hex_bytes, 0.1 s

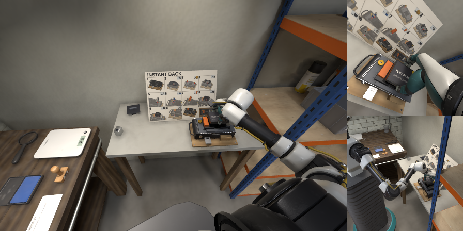R 227 547 523, -1 100 0, -6 0 100, 69, tips 15 5 125, 24 89 126, 7 89 125, -10 43 56, -22 42 51. Base. Head -26 46. Camera 1537, 0 72 69, 100 0 0

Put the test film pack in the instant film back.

8037FE817800800800709800800800800800800800800800800800800800800800800800800800800
